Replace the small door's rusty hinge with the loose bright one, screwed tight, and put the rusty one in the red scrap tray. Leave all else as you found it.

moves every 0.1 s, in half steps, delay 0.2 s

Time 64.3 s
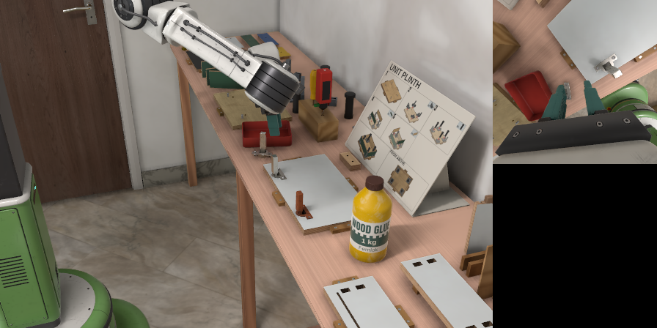C531 R518690620521597509487512402035e505616528

R519500388482478489500
R519500388479478497500
R520498390479480498500e465426452
R520500390486480498500e436448441
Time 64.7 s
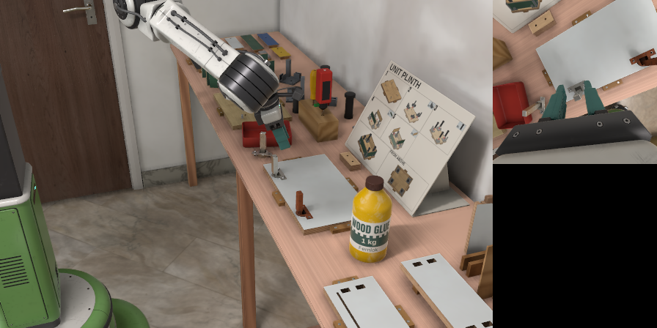C531 R524690594534594505507502400035e496601513

R519502392493480499500e409468434
R517508393502480499500e383490435
R516514400508480499500e383496445
R514526419508486499500e407512465
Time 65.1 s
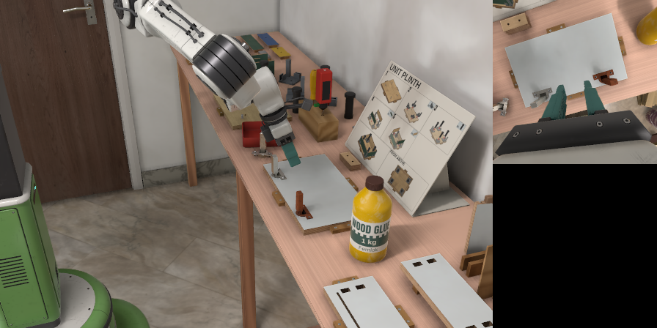C531 R528690570535594504522496402035e477594500

R513534441504492500500e433534482
R506544469e454556496
R500548489e476556504
R500540500
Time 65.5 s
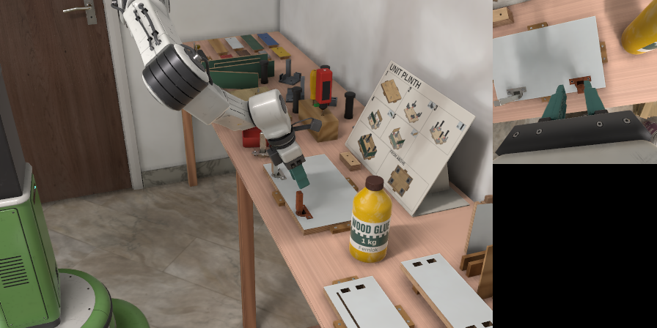C531 R530696557534593511529500404035e462600495

R500530500
R500516500
hold
hold
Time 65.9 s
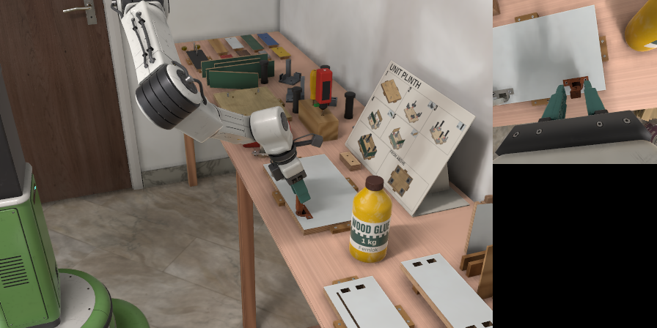C531 R530704557534593511529500404035e461606496

R498498501499500498464
hold
R500500500500500500500
hold
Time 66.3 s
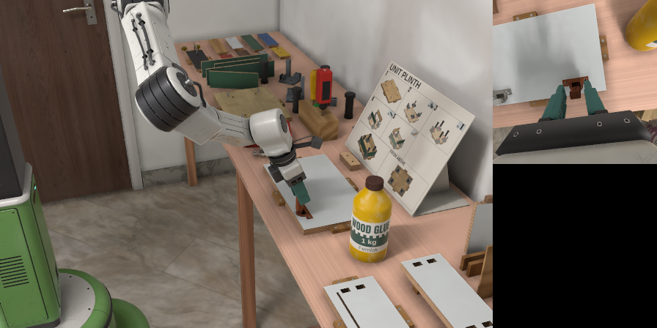C531 R530704557535593510529500404027e460607496

hold
hold
hold
hold
